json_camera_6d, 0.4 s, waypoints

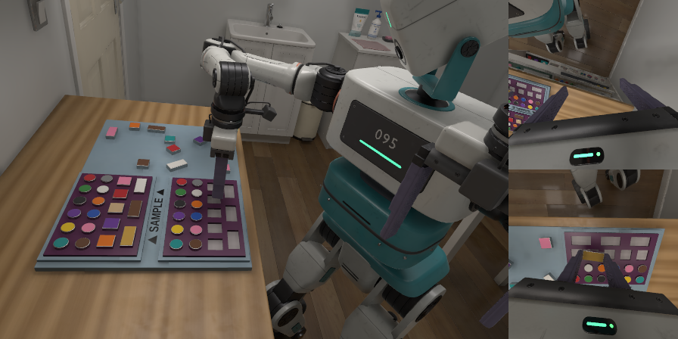R -82 35 785, -15 80 58, -1 59 -81, 51. L 222 118 408, -15 80 58, 55 55 -63, 128. Base. Camera 562, 15 -80 -58
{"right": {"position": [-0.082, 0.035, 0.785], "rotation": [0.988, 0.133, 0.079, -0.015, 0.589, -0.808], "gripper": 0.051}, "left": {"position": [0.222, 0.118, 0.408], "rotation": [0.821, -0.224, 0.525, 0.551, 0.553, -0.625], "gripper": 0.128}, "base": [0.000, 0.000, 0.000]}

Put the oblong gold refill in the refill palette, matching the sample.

{"right": {"position": [-0.050, 0.095, 0.718], "rotation": [0.986, 0.073, 0.147, 0.076, 0.591, -0.803], "gripper": 0.043}, "left": {"position": [0.222, 0.119, 0.408], "rotation": [0.821, -0.225, 0.525, 0.551, 0.554, -0.624], "gripper": 0.128}, "base": [0.000, 0.000, 0.000]}
